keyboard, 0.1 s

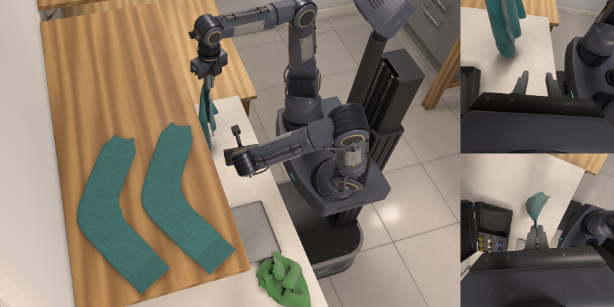R -32 1126 1057, 0 100 0, 77 0 63, 2. L 74 1292 915, -2 72 69, 98 -12 16, 36. Base. Camera 1466, 3 82 57, 100 -3 0

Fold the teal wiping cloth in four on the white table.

R> x2 L> a3 f6 w1 i5 q1 j1
